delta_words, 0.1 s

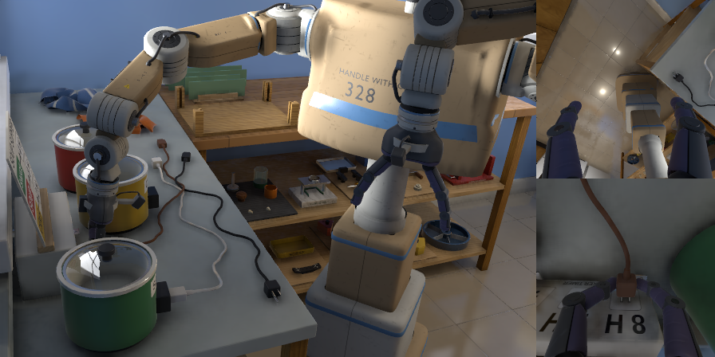R -315 687 968, -16 98 -7, 38 -1 -93, 21, tips 0 -18 145, 0 20 146. L 244 451 804, 0 100 0, -89 0 46, 126, tips 0 75 146, 0 -74 147. Base. Camera 738, 3 45 89, 100 -6 0

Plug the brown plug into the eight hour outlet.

R left 2 near 1 tipaway 0 close 15t500528485i500458475 L right 0 tipaway 0 B500500500
